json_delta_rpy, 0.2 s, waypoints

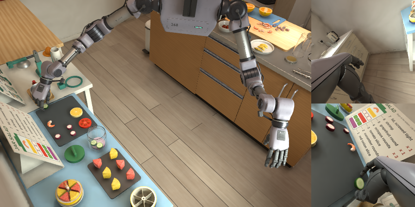R 368 -748 26, 0 -17 -99, 99 -12 2, 26, tips 15 18 124, 23 75 126, 5 43 74, -11 40 66, -27 38 59. L 593 425 175, 0 0 -100, -100 0 0, 96, tips 15 12 123, 26 -105 124, 5 -106 125, -16 -106 122, -40 -102 103. Base. Camera 1335 -2 1144, -70 -8 -71, -15 99 4

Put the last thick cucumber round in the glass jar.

{"right": {"position": {"x": 0.1, "y": -1.0, "z": -2.7}, "rotation": {"roll": -0.1, "pitch": 0.0, "yaw": -0.1}, "thumb": {"thumb_x": 0.1, "thumb_y": -0.1, "thumb_z": 0.0}, "index": {"index_x": -0.2, "index_y": 0.1, "index_z": 0.0}, "middle": {"middle_x": 0.0, "middle_y": 0.0, "middle_z": 0.1}, "ring": {"ring_x": -0.1, "ring_y": 0.3, "ring_z": -0.5}, "little": {"little_x": 0.0, "little_y": 0.0, "little_z": 0.1}}, "left": {"position": {"x": -0.2, "y": 0.0, "z": -0.1}, "rotation": {"roll": -0.1, "pitch": 0.0, "yaw": 0.0}}, "base": {"forward": -0.1, "left": 0.0, "turn_left": 0.0}}
